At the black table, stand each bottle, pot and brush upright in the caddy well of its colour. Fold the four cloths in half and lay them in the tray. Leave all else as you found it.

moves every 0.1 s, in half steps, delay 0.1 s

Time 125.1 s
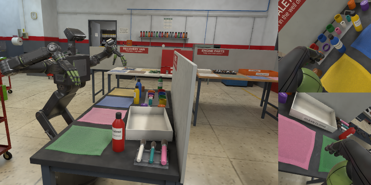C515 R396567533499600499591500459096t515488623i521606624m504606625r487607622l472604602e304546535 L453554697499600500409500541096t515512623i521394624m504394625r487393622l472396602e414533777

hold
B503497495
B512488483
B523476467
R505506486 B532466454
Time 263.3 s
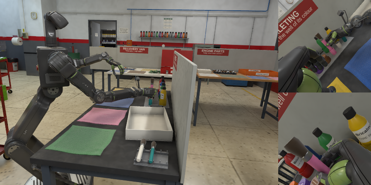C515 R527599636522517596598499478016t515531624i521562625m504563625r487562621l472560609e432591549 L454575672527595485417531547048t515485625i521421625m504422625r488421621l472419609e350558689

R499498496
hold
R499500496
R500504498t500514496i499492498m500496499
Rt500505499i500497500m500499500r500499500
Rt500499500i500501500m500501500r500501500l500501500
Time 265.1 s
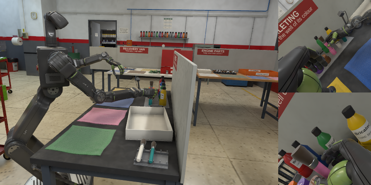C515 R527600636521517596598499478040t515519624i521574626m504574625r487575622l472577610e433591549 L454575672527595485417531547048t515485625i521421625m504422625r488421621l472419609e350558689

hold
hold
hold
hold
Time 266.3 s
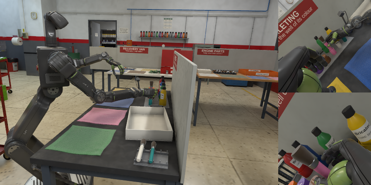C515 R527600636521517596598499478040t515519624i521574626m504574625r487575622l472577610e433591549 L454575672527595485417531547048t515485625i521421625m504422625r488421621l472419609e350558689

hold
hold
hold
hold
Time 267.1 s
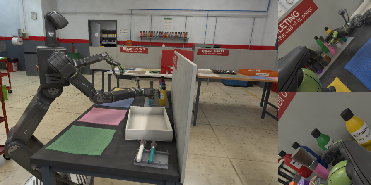C515 R526599633522518596598499478040t515519624i521574626m504574625r487575622l472577610e432593547 L454575672527595485417531547048t515485625i521421625m504422625r488421621l472419609e350558689

R484468438498500499500e492526446
R482462430495498497500e496524435
R478458421493494496500e500520419
R475452411492490492500t500502500i500499500r500498500l500498500e507510405
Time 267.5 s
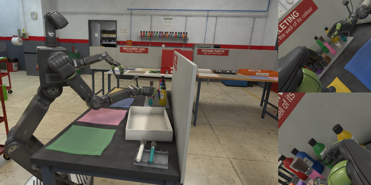C515 R524593621522519596598498478040t515519624i521574626m504574625r487575622l472577610e429599536 L454575672527595485417531547048t515485625i521421625m504422625r488421621l472419609e350558689

R476452405487490491500t500506499i500497499m500499500e512500394
R477458403485490491500t500501500i500499500m499500500
R480470400481490490500t500505500i500497500m500499500
R484480397477490489500t500507499i500496500m500498500
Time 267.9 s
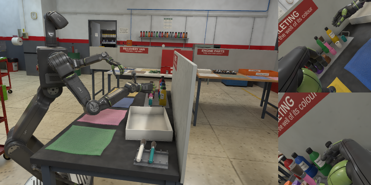C515 R518584598517528594598490486036t515522624i521573625m504573625r487573622l472575610e432598507 L454575672527595485417531547048t515485625i521421625m504422625r488421621l472419609e350558689

R485486394475492492500t500502500i500499500m500499500
R487486394476494494500t500497500m500499500
R489484393474494494500
R489486393474496494500e493434399
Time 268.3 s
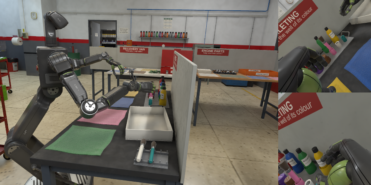C515 R516582578514543589598483493031t515525624i521571625m504572625r487573622l472575610e432591488 L454575672527595485417531547048t515485625i521421625m504422625r488421621l472419609e350558689

R490488395474498494500e484430407
R492488395472498497500e481420410
R492488395473500499500
R490492395473502499500
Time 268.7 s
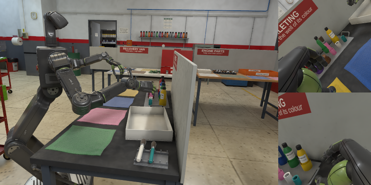C515 R515580555514559579598478499035t515522624i521571625m504572625r487573622l472575610e429575466 L454575672527595485417531547048t515485625i521421625m504422625r488421621l472419609e350558689

R490492395471502499500
R490494397471502499500e466422449
R491494401471502501500e463470470
R491496399471504501500e461506483
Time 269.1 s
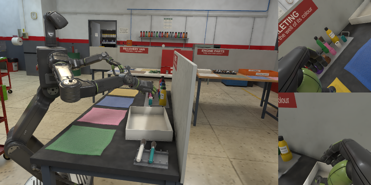C515 R513579531516574565597477502035t515522624i521571625m504572625r487573622l472575610e423556451 L454575672527595485417531547048t515485625i521421625m504422625r488421621l472419609e350558689

R490496395473506501500e462518489
R489498393472508503500e465518491
R489500393472508503500
R488504396472508503500
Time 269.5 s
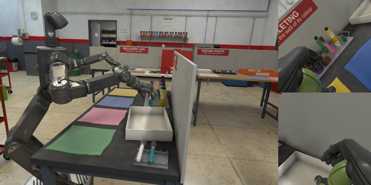C515 R512579509517586548598479503035t515522624i521571625m504572625r487573622l472575610e414558448 L454575672527595485417531547048t515485625i521421625m504422625r488421621l472419609e350558689

R484510397474510503500
R480514398474510503500
R476520399472510505500
R475524403472512505500
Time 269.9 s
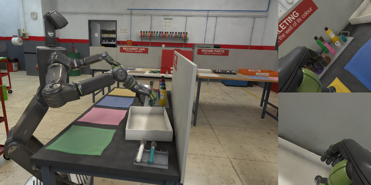C515 R509581486518594529598481501035t515522624i521571625m504572625r487573622l472575610e408562447 L454575672527595485417531547048t515485625i521421625m504422625r488421621l472419609e351558689

R476528405474512505500
R478530405474512505500
R479532404472514505500
R481532410474514505500
